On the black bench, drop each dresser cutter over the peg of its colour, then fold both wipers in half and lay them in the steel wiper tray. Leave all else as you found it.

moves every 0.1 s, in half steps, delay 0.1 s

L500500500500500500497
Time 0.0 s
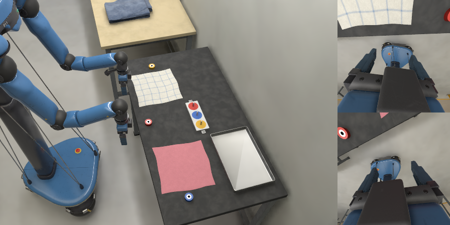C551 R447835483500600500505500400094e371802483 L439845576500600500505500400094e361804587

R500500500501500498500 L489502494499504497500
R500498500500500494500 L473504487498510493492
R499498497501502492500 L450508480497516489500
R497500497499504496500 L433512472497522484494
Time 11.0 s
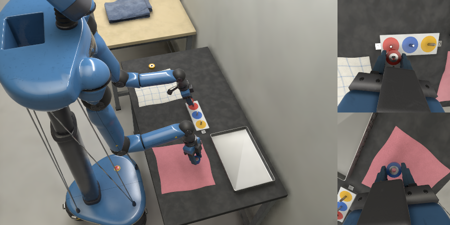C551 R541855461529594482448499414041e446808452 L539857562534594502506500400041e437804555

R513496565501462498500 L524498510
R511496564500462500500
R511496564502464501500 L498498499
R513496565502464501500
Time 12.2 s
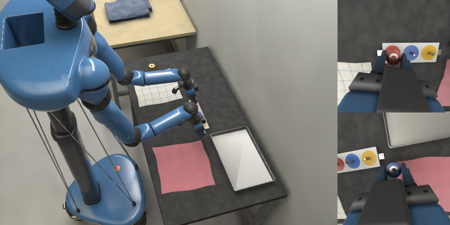C551 R549854505532594510531500405041e459805462 L544857564534594503509500400041e444801556

R507496551501472498500
R505498535500480500500
R502498520500488500500
hold
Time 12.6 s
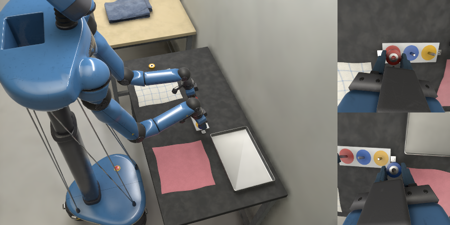C551 R551854515529594516549500413041e464802466 L544857564534594503509500400041e444801556

hold
hold
hold
R500498500 L498516499
L497532501503500499500
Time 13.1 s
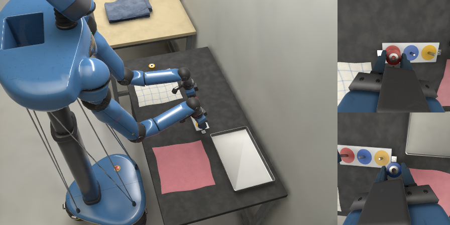C551 R551854515529594517550500413041e464802466 L544858564534594503509500400041e444801556

L497538501
L498536499
L498534499
L500532500
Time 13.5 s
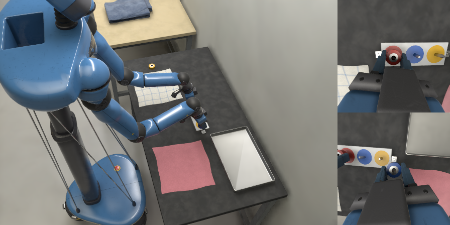C551 R551854515529594517550500413041e464802466 L543866564534594504509501400041e444801556

L500518500
hold
hold
hold
L498500499500502500514
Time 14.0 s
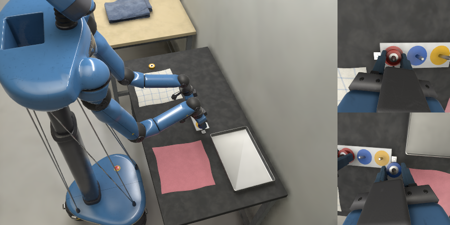C551 R551854515530594517550500413041e464802466 L543870564534594504509501400041e445800556

L500500500500502500513
hold
hold
hold
